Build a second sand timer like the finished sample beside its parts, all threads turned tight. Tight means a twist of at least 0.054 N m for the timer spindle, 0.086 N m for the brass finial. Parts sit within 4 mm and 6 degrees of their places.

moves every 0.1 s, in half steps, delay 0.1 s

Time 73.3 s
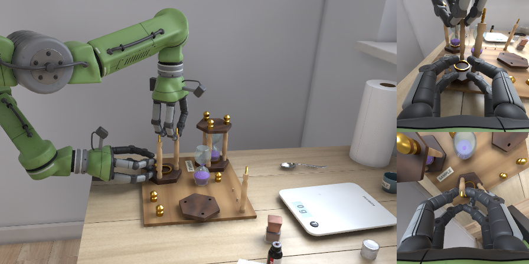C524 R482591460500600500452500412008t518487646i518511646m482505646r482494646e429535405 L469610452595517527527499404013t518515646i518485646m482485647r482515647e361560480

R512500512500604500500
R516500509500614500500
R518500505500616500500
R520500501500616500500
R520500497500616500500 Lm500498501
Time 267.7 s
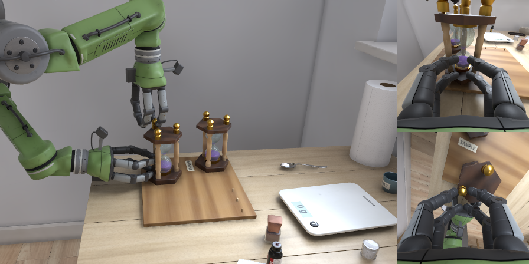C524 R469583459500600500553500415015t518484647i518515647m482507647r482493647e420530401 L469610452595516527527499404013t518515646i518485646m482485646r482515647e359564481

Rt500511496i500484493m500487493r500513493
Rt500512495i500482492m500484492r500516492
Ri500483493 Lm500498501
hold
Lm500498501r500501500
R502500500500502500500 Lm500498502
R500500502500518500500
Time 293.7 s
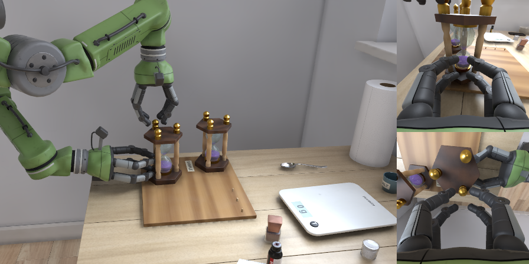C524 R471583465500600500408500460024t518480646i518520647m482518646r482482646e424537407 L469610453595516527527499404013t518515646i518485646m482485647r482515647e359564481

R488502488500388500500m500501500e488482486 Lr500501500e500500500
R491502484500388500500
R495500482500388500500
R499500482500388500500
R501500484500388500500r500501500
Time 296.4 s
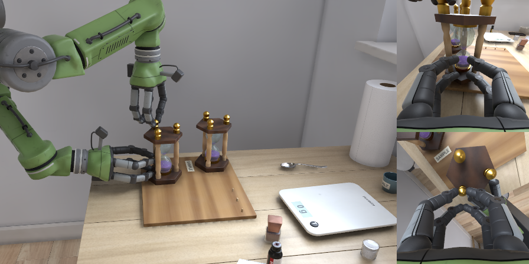C524 R469583463500600500455500411011t518486646i518513646m482506646r482495646e421534404 L469610453595517527527499404013t518515646i518485646m482485647r482515647e359564481

R512500512500610500500
R516500509500610500500 Lr500501500
R518500505500610500500 Lm500497500
R518500501500612500500
R518500497500612500500
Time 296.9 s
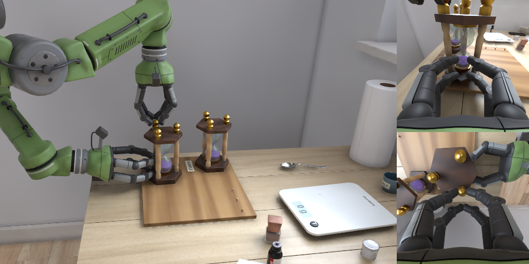C524 R472583466500600500400500492011t518486646i518513646m482506646r482495646e425537408 L469610453595516527527499404013t518515646i518485646m482485647r482515647e359564481

R518500495500608498500
R514500494500588498500 Lm500498501
R510500494500566500500t501509497i500486495m500488495r500512494
R506500496500540500500t500503499i500495498m500495498r500505498 Lm500499501
R504500498500518500500t500499500i500501500m500501500r500499500
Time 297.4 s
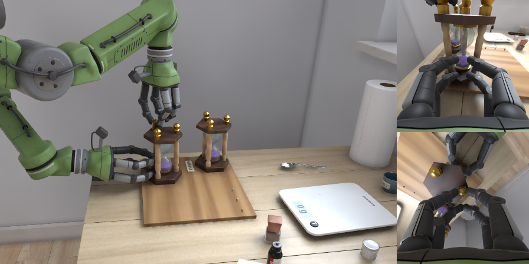C524 R476583465500600500425500566012t518486646i518513647m482506646r482495646e427539408 L469610453595516527527499404013t518515646i518485646m482484647r482514646e359564481

R502500498t500499500i500501500
Rt500498500i500501500m500502500r500498500
Rt500498500i500502500m500502500r500498500 Lr500502501
Rt500495500i500505500m500506500r500494500
Ri500505499m500510500r500488500
Rt501498500i500503500
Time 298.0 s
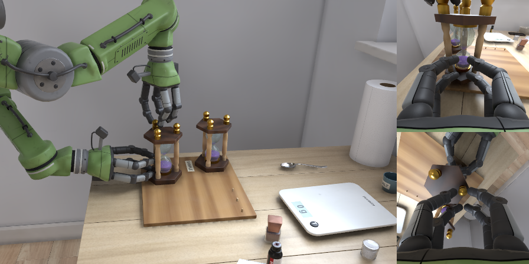C524 R476583464500600500428500570022t518481647i518518647m482511646r482490646e427540408 L469610453595516527527499404013t518515646i518485646m482485647r482515647e359564481

Rt501501500m500506500
R500500500500494500500i500499500
R498500502500486500500i500499500
R496502502500470500500m500501500
R496502502500450500500
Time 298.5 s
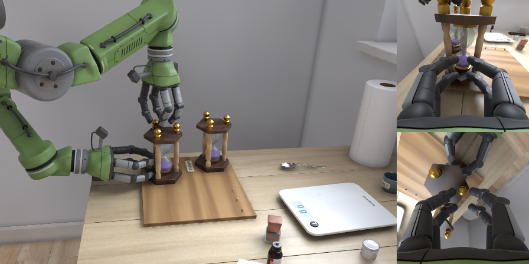C524 R476583465500600500425500566023t519481646i518520647m482519646r482481646e427539408 L469610453595516527527499404013t518515646i518485646m482485647r482515647e359564481

R494500504500438502500
R492500504500436500500
R492500502500444500500t500505500i500495500m500496500r500505500
R494500500500460500500
R498500500500478500500t500505500i500495500m500496500r500505500
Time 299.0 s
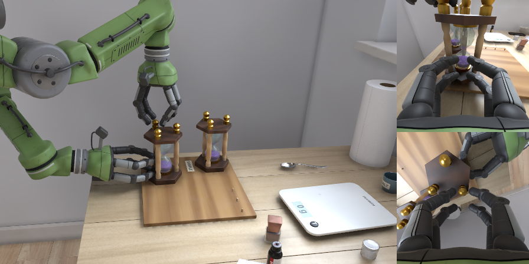C524 R474583466500600500401500516018t519483647i518517647m482518646r482483647e426538408 L469610453595516527527499404013t518515646i518485646m482485647r482515647e359564481

Rt500505500i500495500m500496500r500505500
R500502498500498500500t500499500i500499500m500496500r500505500
Rm500496500r500505500
Rt500499499m500496500r500505500 Lr500501500
R502500500m500496500r500505500
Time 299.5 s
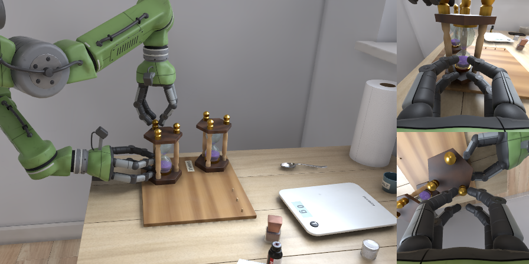C524 R473583466500600500400500510015t519484647i518516647m482513646r482489647e425538408 L469610453595516527527499404013t518515646i518485646m482485647r482515647e359564481

Rm500496500r500505500
Rm500495500r500504500
Rm500495500
Rt500504499i500491497m500493497r500507497
Rt500514494i500478490m500481489r500520488
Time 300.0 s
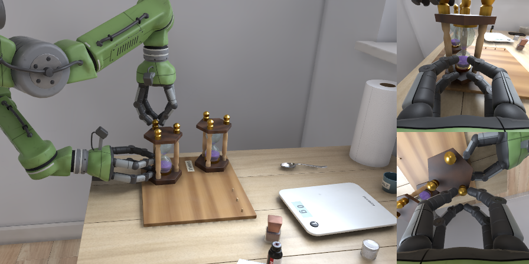C524 R473583466500600500400500510015t519484646i518516647m482507647r482494647e426538408 L469610453595516527527499404013t518515646i518485646m482485647r482515647e359564481

Rt500522489i500467482m500471480r500531479
R502500500500506500500t500523488i500466480m500469479r500533477 Lm500497501
R504500500500516500500i500466480
R506500498500528500500
R508498498500542500500
R510500496500552500500
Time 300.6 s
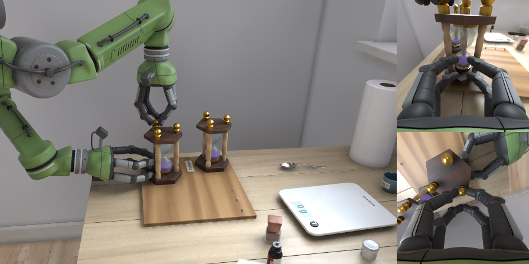C524 R474583465500600500403500525010t518486646i518513646m482505645r482496646e426538408 L469610452595516527527499404013t518515646i518485646m482485647r482515646e359564481

R510500496500556500500
R508500496500548500500
R506500496500536500500
R504500496500522500500 Lr500501501
R502500498500510500500
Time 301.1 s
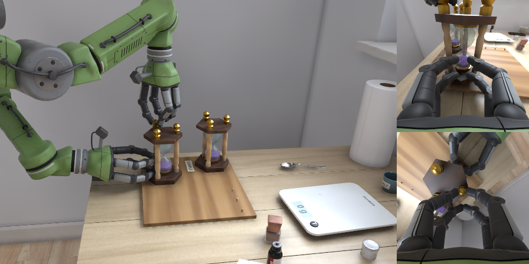C524 R476583465500600500420500560010t518486646i518513646m482505645r482496646e427539408 L469610453595516527527499404013t518515646i518485646m482485647r482515646e359564481

hold
hold
hold
hold
Rt501512495i500482492m500483492r500518491
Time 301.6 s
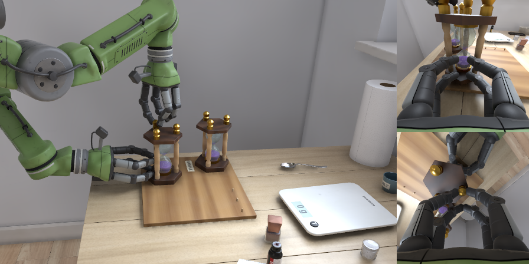C524 R476583465500600500423501564010t518486646i518513646m482505645r482496646e427540408 L469610452595516526527499404013t518515646i518485646m482485647r482515646e359564481

Rt500501500i500499500m500499500r500501500
Rt500499500i500501500m500501500r500499500 Lm500498501
Rt500499500i500501500m500501500r500499500 Lr500502501
Rt500498499i500501499m500501499r500499499
Rt500498499i500502499m500502499r500498499
Rt500494500i500505500m500510500r500491500
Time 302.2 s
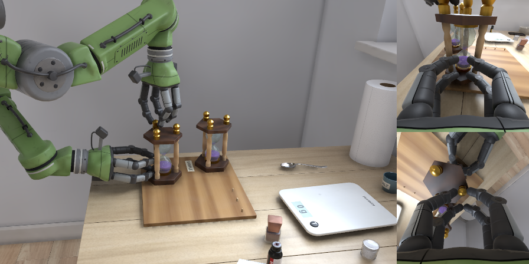C524 R476583465500600500423501564016t518483646i518515646m482508646r482493646e427540408 L469610453595516527527499404013t518515646i518485646m482485647r482515647e359564481

Rt501495501m500510501r500488500
Rt501498501m500509501
Rt501501500i500501500
Rt500502500
hold
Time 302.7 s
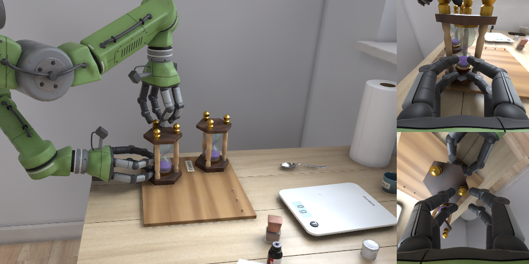C524 R476583465500600500423501564024t519479646i518519647m482519646r482481646e427540408 L469610453595516527527499404013t518515646i518485646m482485647r482515647e359564481

hold
hold
hold
hold
hold
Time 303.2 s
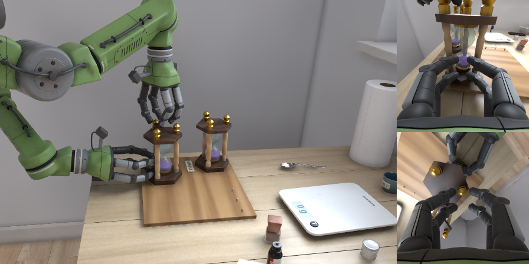C524 R476583465500600500423501564023t518480646i518519646m482519646r482481646e427540408 L469610453595516527527499404013t518515646i518485646m482485647r482515647e359564481

hold
R500488498 L496514504m500497501
R498472494t500497500i500504500m500504500r500496500 L496506504
R495450484t500491500i500509500m500509500r500490500 L494498504r500501500
R491436472t500486500i500514500m500514500r500486500e491462482 L488486502t500503500i500497500m500494501r500504499e492498504
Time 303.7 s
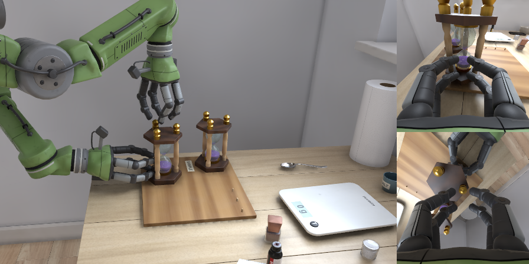C524 R476579464500600500423500564026t518479646i518521646m482521646r482479646e427539408 L469610453595518527527499404013t518515646i518485646m482485647r482516647e359564481

R483438459t500485500i500515500m500515500r500485500e483454471 L470474493t500509500i500491500m500487500r500510499e494498508
R476450451i500511500m500511500e477460465 L449466484t500514500i500486500m500485499r500514499e499496518
R481472459e481474471 L431474480t500515500i500485500m500487499r500514500e503494526
R489490472e487486480 L427486480i500489500e513494530
R496500486 L443496486
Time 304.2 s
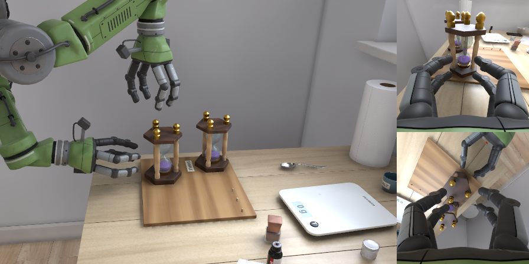C524 R472567454501600500423500564059t518462646i518537647m482537647r482463646e423530401 L457604450595518527528499404043t518530646i518471646m482469646r482530646e358561490

L466500491m500499500
R500500498 L484500495
hold
hold
hold
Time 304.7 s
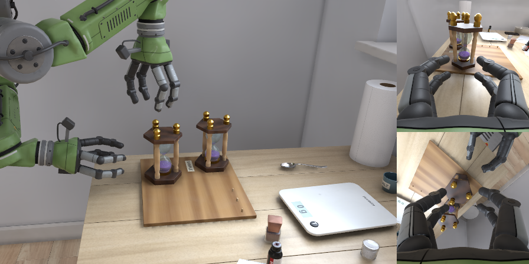C524 R472567453500600500423500564059t518462646i518538647m482538647r482463646e422529400 L451604448595518527527499404050t518533646i518467646m482467646r482533646e363560496

hold
hold
R496500498
hold
hold
hold
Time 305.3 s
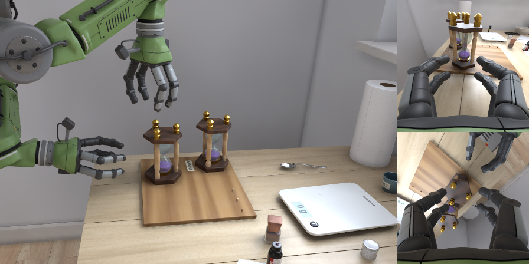C524 R471567453500600500423500564059t518462646i518538647m482538647r482463646e422529400 L451604448595518527527499404050t518533646i518467646m482467646r482533646e363561495

hold
hold
hold
hold
hold
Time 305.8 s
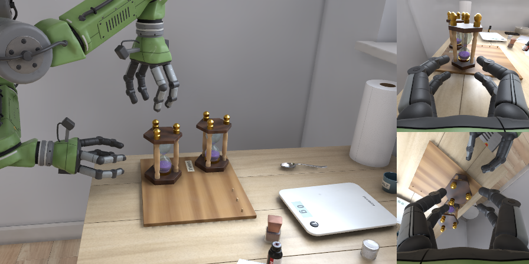C524 R471567453500600500423500564059t518462646i518538647m482538647r482463646e422529400 L451604448595518527527499404050t518533646i518467646m482467646r482533646e363561495

hold
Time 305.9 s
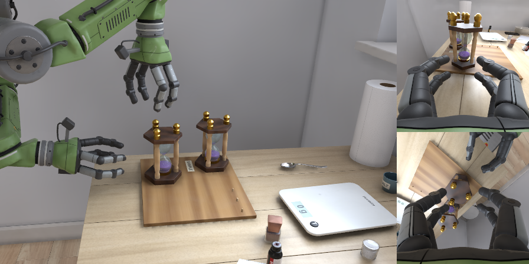C524 R471567453500600500423500564059t518462646i518538647m482538647r482463646e422529399 L451604448595518527527499404050t518533646i518467646m482467646r482533646e363561495

hold
hold
hold
hold
hold
hold
hold
hold
R498498498
done
